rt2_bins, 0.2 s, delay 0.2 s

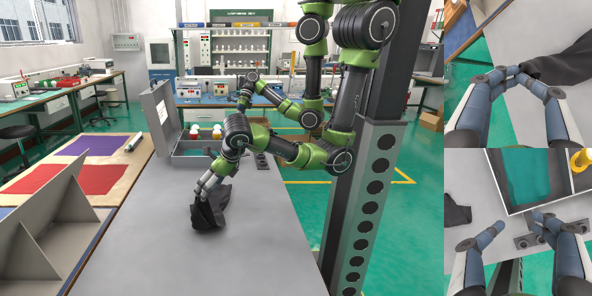R 393 -291 218, 28 -3 -96, -23 -97 -4, 43, tips 0 -31 146, 12 30 147, -12 30 147. L 519 316 191, 58 16 -80, -41 -79 -45, 0, tips 0 5 141, 12 -7 144, -12 -6 144. Base. Camera 457 1003 634, 1 -92 -39, -100 0 -1

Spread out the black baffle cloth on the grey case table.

0 128 128 128 128 128 128 168 128 128 128 128 128 128 128 128 128 130 161 108 135 142 119 255 128 128 128 128 128 128 128 128 128 128 128 128
